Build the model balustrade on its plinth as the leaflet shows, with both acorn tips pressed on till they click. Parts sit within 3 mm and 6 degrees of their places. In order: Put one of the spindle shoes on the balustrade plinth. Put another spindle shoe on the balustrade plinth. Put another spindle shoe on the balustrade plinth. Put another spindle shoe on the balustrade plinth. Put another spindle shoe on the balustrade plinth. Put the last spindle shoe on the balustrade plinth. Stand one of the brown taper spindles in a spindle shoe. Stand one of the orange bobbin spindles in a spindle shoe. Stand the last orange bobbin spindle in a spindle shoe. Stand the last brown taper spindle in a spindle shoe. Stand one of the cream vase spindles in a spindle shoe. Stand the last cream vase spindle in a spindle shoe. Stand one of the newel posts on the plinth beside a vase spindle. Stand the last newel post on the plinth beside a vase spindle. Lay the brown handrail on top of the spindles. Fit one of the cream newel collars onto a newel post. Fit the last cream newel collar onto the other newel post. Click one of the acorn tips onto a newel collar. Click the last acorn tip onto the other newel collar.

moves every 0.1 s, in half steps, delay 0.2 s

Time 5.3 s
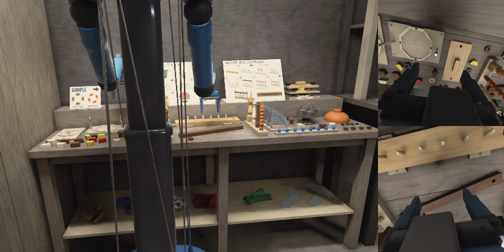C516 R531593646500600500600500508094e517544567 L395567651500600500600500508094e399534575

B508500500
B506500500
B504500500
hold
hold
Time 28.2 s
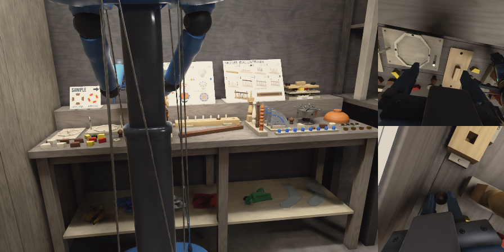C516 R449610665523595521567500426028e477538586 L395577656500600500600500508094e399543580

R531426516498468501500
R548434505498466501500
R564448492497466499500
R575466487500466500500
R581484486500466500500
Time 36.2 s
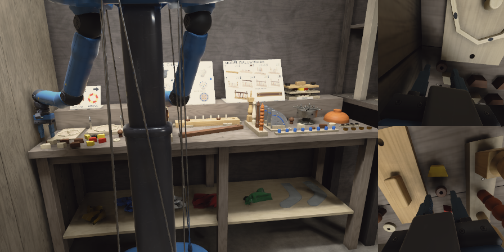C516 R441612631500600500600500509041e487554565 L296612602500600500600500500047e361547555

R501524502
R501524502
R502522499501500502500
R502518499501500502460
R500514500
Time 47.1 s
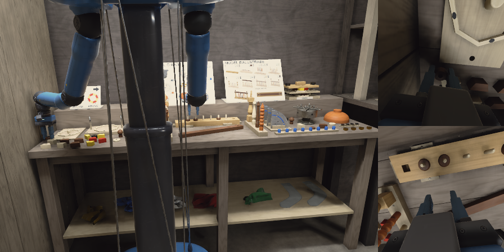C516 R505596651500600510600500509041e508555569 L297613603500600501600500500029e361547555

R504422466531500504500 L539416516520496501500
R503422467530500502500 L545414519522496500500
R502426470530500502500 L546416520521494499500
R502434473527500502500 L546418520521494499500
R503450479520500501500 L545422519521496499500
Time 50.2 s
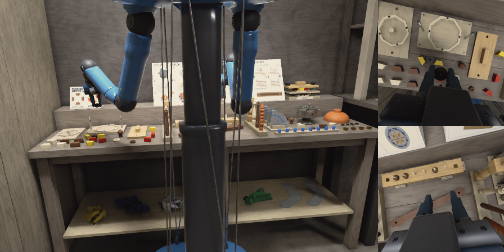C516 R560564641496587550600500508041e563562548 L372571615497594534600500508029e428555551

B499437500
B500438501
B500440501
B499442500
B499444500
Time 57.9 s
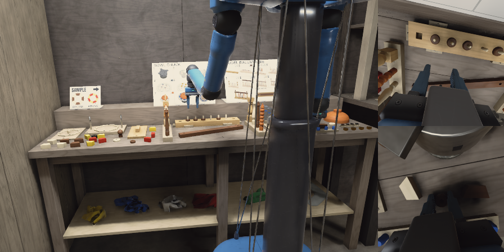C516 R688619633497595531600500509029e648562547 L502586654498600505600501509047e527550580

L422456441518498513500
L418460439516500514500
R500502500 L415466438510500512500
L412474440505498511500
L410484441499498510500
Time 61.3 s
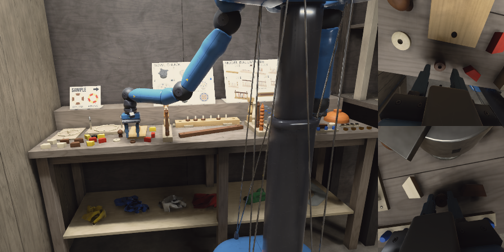C516 R688616633497595531600500509029e648562546 L419612592500600500600500510047e491545558

R435430511
R419434514
R412438514
R407444515
R405448516
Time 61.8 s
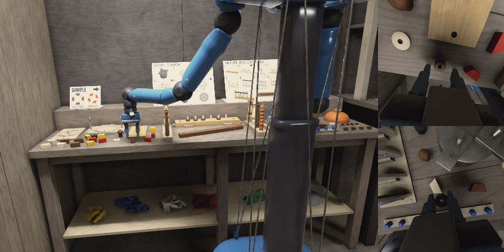C516 R675598635498595531600499509029e647562545 L419612592500600500600500510047e491545558

R405452516
R404454517
R401456516
R401458516
R399460517501500502500
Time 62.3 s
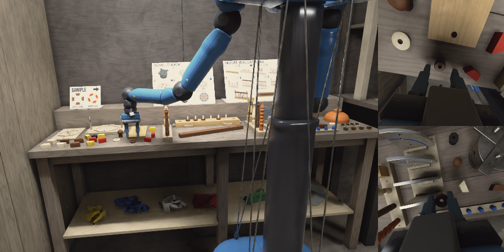C516 R649583639498595531600499509029e647562549 L419612592500600500600500510047e491545558

R398462518
R399466520504500502500
R398470523505500504500
R396476524 L500500500
R396484527
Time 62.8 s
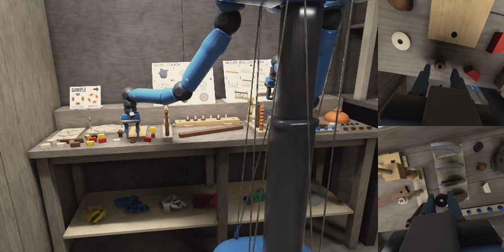C516 R622573644498595532600500509029e642561560 L419612592500600500600500510047e491545558

R396496531498500501500
R398508534497500499500
R406522539497498499500
R411534543497498499500
R419548547
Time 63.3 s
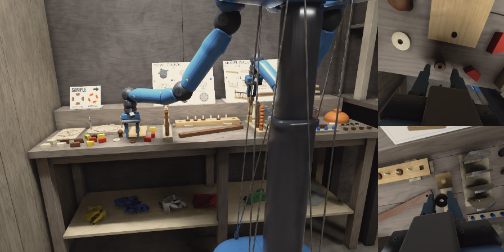C516 R593570651497595532600500508029e629556574 L419612592500600500600500510047e491545558

R428558551
R436568553
R444574553501500502500
R451574553
R458570549
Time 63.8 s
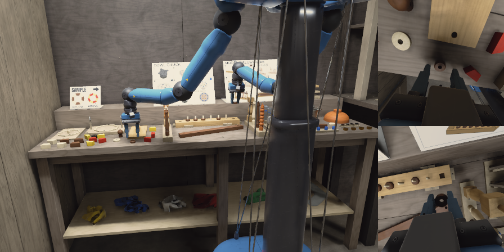C516 R571584665498595530600499509029e618548584 L419612592500600500600500510047e491545558

R472556537
R483538525
R493520514
hold
hold
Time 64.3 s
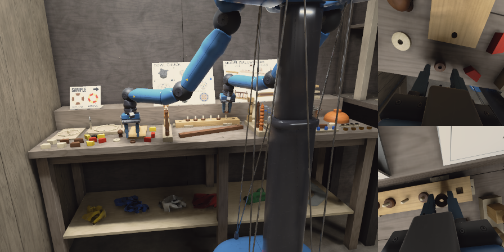C516 R561601676498595530600499509029e610538594 L419612592500600500600500510047e491545558

hold
R502500499
hold
R502502499
R503506501
R503510501
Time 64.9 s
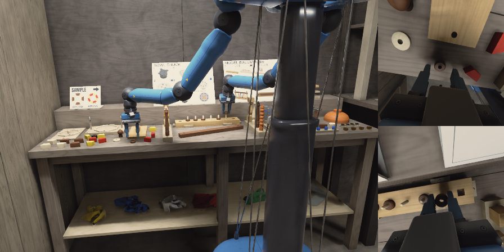C516 R561602676497595531600500509029e609537594 L419612592500600500600500510047e491545558

R502510499
R500510500
R500510500
R502510499
R502510499
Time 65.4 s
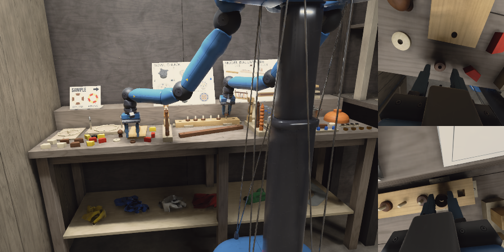C516 R561604676497595531600500509029e609537595 L419612592500600500600500510047e491545558

R500510500
R500510500
R500510500
R500510500
R500508500
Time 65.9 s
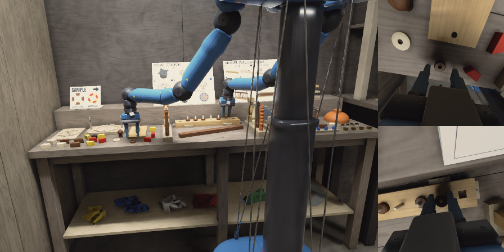C516 R561607676498595531600500509029e609536595 L419612592500600500600500510047e491545558

R501508497
R502510499
R502510499
R500508500
hold
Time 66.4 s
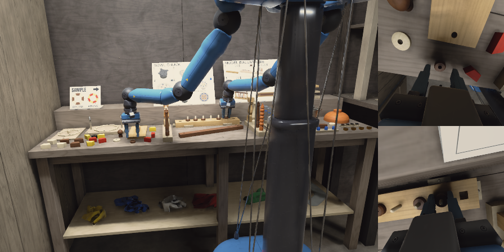C516 R561610676497595531600500509029e609536596 L419612592500600500600500510047e491545558

R502500499
hold
hold
hold
hold
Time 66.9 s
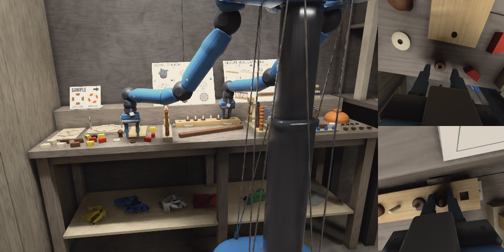C516 R561611676497595531600500509029e609536596 L419612592500600500600500510047e491545558

hold
R502500499500500500512
hold
R502498499
hold
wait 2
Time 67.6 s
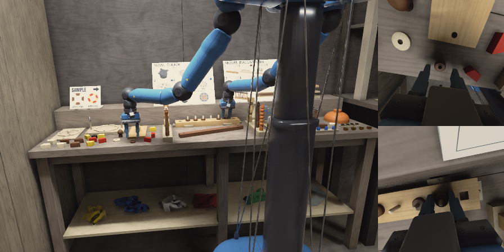C516 R561611676497595531600500509041e609536596 L419612592500600500600500510047e491545558

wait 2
R500484500 L499510498
R503464501 L498520497
R518448503 L496524498
R540438503 L499524498
R564438507 L500522500
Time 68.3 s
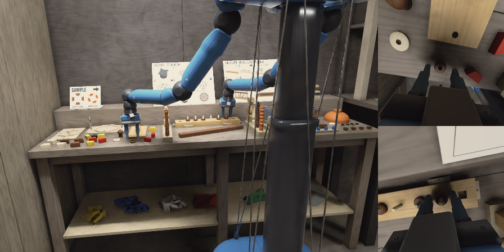C516 R561607676497595531600500509041e610537595 L419614592500600500600500510047e491545558

R579442509501500502500 L500518500500502500460
R591448508 L500512500500502500460
R594456509502500499500 L500506500501500502460
R596462509
R599468506
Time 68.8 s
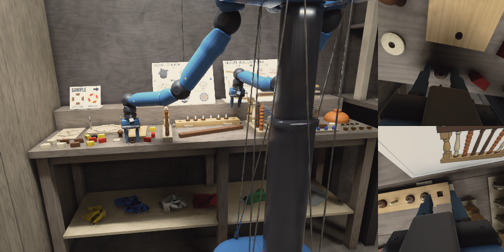C516 R579591678496595532600501509041e620545591 L419620591500600500600500509047e489543558

R601478502 L500502500500500500466
R601490494502500499500
R599504484
R597516473
R593522467
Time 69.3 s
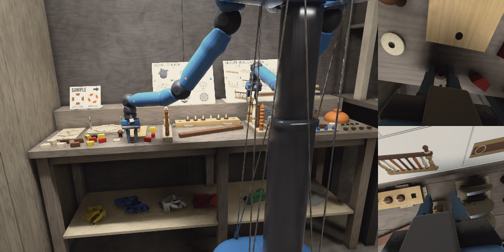C516 R606583679497594533600500509041e632550587 L419620591500600500600500509028e489543558

R592522465502502499500
R590518466
R583514470
R565510479500500500500
R544506486
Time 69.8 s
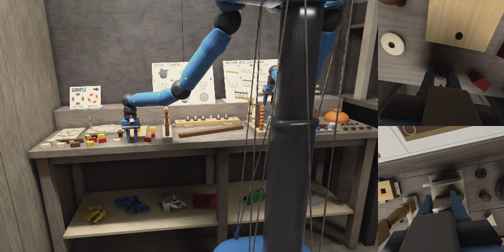C516 R632588670497594534600500509041e643557575 L419620591500600500600500509028e489544558

R522504493
hold
hold
hold
hold
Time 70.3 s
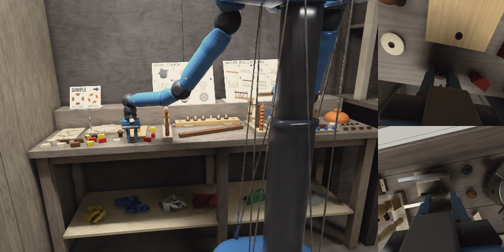C516 R642590667497594534600501509041e646558571 L419620591500600500600500509028e489544558

L500484500
L500464500
L502446503
L512436507
L530424517
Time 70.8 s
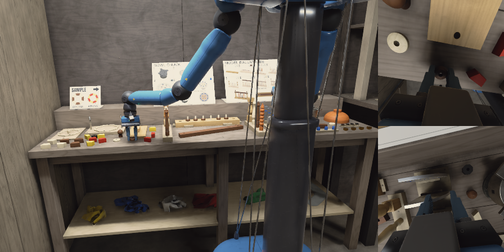C516 R642590667497594534600500509041e646558571 L419615592500600500600500509028e490544558

L546418527
L560420538500500500500
L566424543501500502500
L566430548504500507500
L568434551509500511500
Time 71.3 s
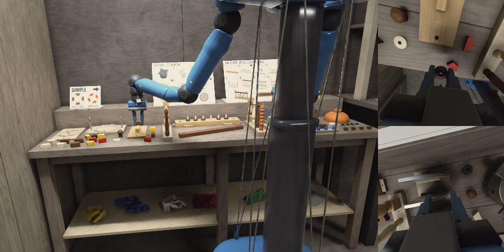C516 R642590667497594534600500509041e646558571 L430594599499600501600501509028e498549558

L572438556514500515500
L574444559517500515500
L576450563519500514500
L578458566516500511500
L581470567514502503500
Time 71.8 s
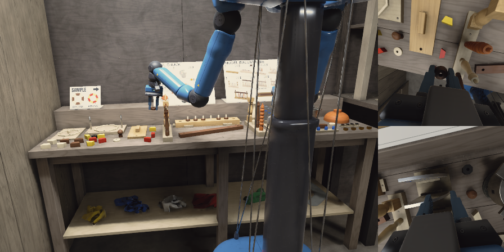C516 R642590667497594534600500509041e646558571 L449577613486598512599513510028e510554559

L582480569511502498500
L585494569507502496500
L587508568502500492500
L587520565498500489500
L585530562492502488500
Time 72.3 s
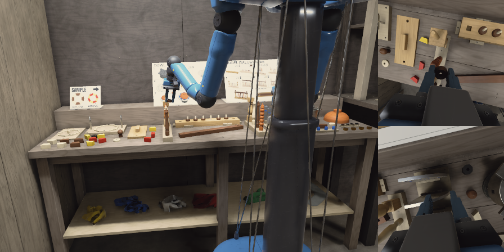C516 R642590667497594534600500509041e646558571 L472572632485596521599513511028e520556562

L586538559487502487500
L583542556484500486500
L583544551482500487500
L583546551482500490500
L583546551487500494500
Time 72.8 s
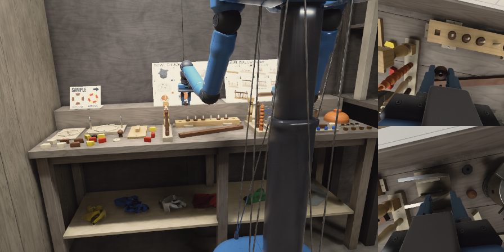C516 R642590667497594534600500509041e646558571 L496581649496599510599503510028e524553572

L583544551491500497500
L585544550
L585544550
L581542548
L574536545
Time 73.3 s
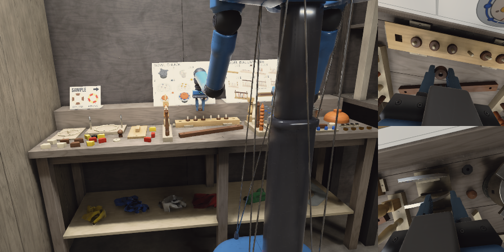C516 R642590667497594534600500509041e646558571 L519594663499600500600501509028e531547584

L559528536
L540518525
L519508514
L505502504
hold
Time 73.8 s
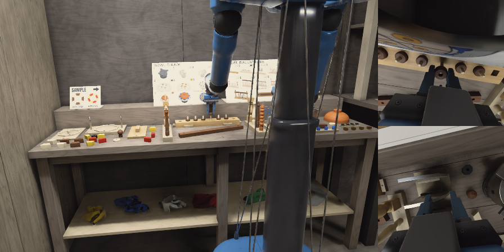C516 R642590667497594534600500509041e646558571 L535602672499600500600501509028e537542592

hold
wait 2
L497500499
hold
hold
L499498498
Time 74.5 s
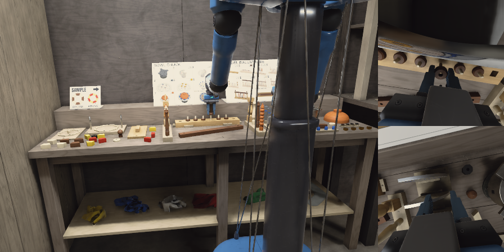C516 R642590667497594534600500509041e646558571 L535603673500600500600500509028e538542593

hold
L502500499
L502504499
L502508499499502498500
L502510499
L500510500
